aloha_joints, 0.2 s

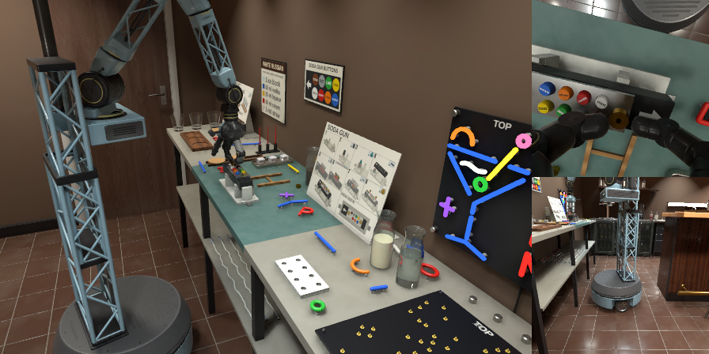R joints 44 33 14 130 -33 18 -88, 475 -260 1013, 1 -4 -100, 5 100 -4, 23, tips 0 -25 158, 30 125 157, 0 22 160, -30 124 157. Torso joints 681. Base. Camera -292 -1566 1554, 54 76 -37, 81 -58 0
[0.764, 0.585, 0.251, 2.274, -0.568, 0.317, -1.530, 0.15, 0.000, -0.025, 0.158, 0.030, 0.125, 0.157, 0.000, 0.022, 0.160, -0.030, 0.124, 0.157, 0.681, 0.000, 0.000, 0.000]

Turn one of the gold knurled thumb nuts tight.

[0.822, 0.593, 0.300, 2.263, -0.511, 0.340, -1.604, 0.15, 0.000, -0.025, 0.158, 0.030, 0.124, 0.157, 0.000, 0.022, 0.160, -0.030, 0.124, 0.157, 0.680, 0.000, 0.000, 0.000]
